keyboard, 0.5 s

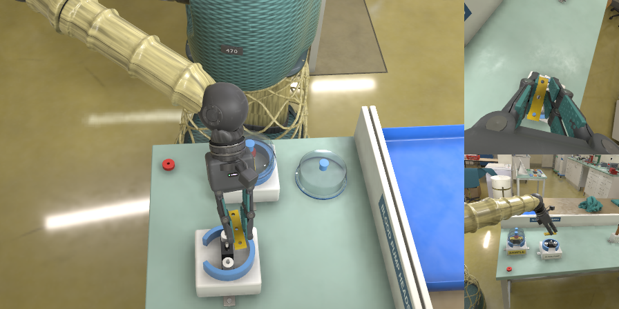R 7 891 509, 11 85 -52, -98 0 -20, 21. Camera 1065, 0 80 61, 100 0 0

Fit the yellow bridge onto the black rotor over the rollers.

> a17 f25 s6 e6 x21
